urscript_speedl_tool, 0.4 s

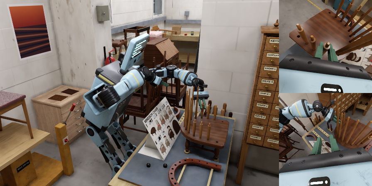R 164 538 1412, 74 53 41, 48 0 -88, 26. L 443 732 1435, 5 63 -77, -100 -1 -7, 16. Base. Camera 1755, -1 39 92, 100 2 0

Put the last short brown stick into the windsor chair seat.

speedl(in_tool([0.000, 0.000, 0.000, 0.00, 0.00, 0.00]), a=5) # right
rq_move(194) # right
speedl(in_tool([-0.017, 0.000, 0.014, 0.00, 0.00, 0.00]), a=5) # left
rq_move(255) # left
set_base([0.000, 0.000, 0.000])
